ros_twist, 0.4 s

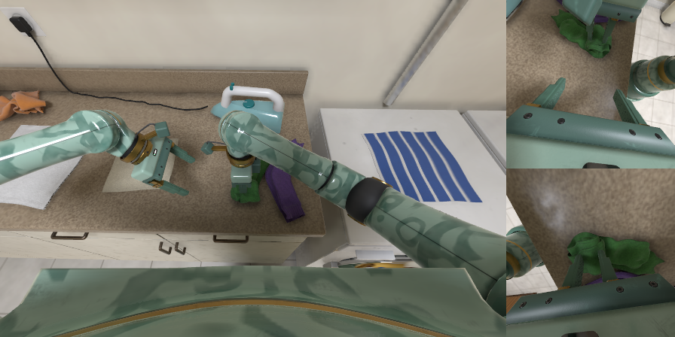R 374 28 944, -6 1 -100, 100 -1 -6, 28. L 373 177 997, 0 -57 -82, -100 1 -1, 89. Base. Head 0 58. Camera 105 0 1460, 53 0 -85, 0 -100 0

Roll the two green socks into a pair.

right_twist: {linear: {x: 0.002, y: 0.002, z: -0.005}, angular: {x: 0.00, y: -0.01, z: 0.00}}
right_gripper: {position: 0.028}
left_twist: {linear: {x: 0.000, y: 0.000, z: 0.000}, angular: {x: 0.00, y: 0.00, z: 0.00}}
left_gripper: {position: 0.089}
cmd_vel: {linear: {x: 0.000, y: 0.000}, angular: {z: 0.000}}
head: {pan: 0.00, tilt: 0.00}
